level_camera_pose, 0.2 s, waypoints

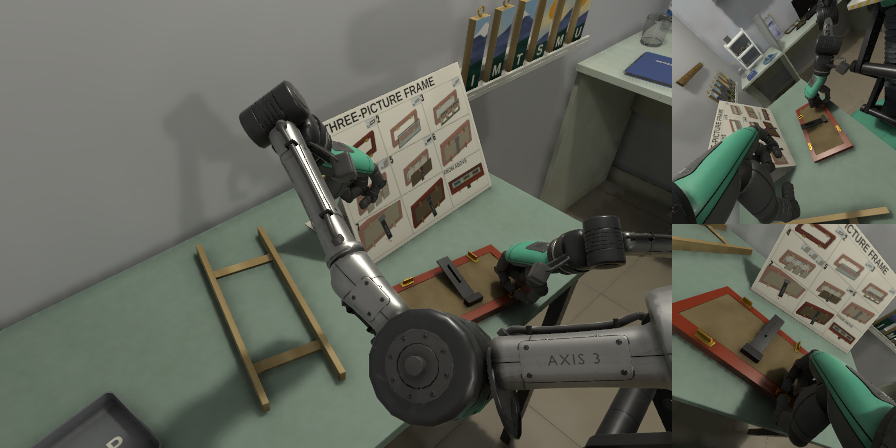R 315 727 671, 0 100 -1, -52 1 85, 0, tips 18 35 106, 19 53 107, 7 43 69, -10 41 61, -21 40 55. L 21 510 622, 0 100 1, -77 0 -63, 22, tips 16 -21 106, 17 -72 108, 7 -43 74, -10 -40 66, -22 -39 59. Base. Camera 743, 0 64 76, 100 0 0
R579682418500600499448501585000t500500500i500500500m500500500r500500500l500500500 L505627406500600501423500437022t500500500i500500500m500500500r500500500l500500500 B500500500

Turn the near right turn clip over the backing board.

R578682418500600499434501575000t502518490i503485491m500500497r500500497l500500498 L505628406500600501423500437022i501500500m500499499l501500500
